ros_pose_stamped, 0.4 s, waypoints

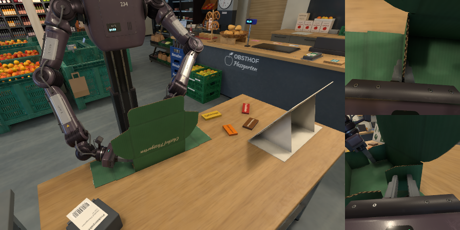R 494 -150 834, 49 85 -21, 86 -50 0, 20. L 472 102 802, 33 -1 -94, -4 -100 0, 2. Base. Camera 1125 -273 1427, -75 40 -53, 50 86 -5
right_pose: {position: {x: 0.4943, y: -0.1496, z: 0.8337}, orientation: {x: -0.674, y: -0.386, z: -0.545, w: 0.315}}
right_gripper: {position: 0.0201}
left_pose: {position: {x: 0.4717, y: 0.1023, z: 0.8016}, orientation: {x: 0.986, y: -0.017, z: 0.168, w: 0.003}}
left_gripper: {position: 0.0024}
base: {forward: 0.0000, left: 0.0000, turn_left: 0.000}

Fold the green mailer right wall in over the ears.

right_pose: {position: {x: 0.4749, y: -0.2032, z: 0.8343}, orientation: {x: -0.692, y: -0.354, z: -0.559, w: 0.289}}
left_pose: {position: {x: 0.4705, y: 0.1028, z: 0.7979}, orientation: {x: 0.985, y: -0.018, z: 0.173, w: 0.003}}
left_gripper: {position: 0.0000}
base: {forward: 0.0000, left: 0.0001, turn_left: 0.000}
